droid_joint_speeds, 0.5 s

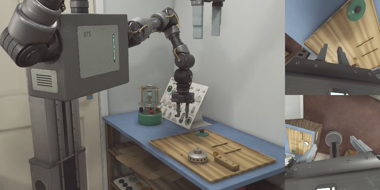R joints 140 -1 -129 69 -77 60 149, 555 -103 606, 0 0 -100, 0 -100 0, 110. L joints 17 104 -77 116 -30 -9 18, 173 602 149, 0 0 -100, 99 16 0, 32. Torso joints 892. Base. Camera 832 -853 639, -51 83 -23, 85 52 -2

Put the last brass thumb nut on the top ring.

[0.00, 0.00, 0.00, 0.00, 0.00, 0.00, 0.00, 0.00, 0.27, -0.71, 0.47, -0.35, -0.84, -0.22, 0.93, 0.71, 0.000, 0.000, 0.000, 0.000]
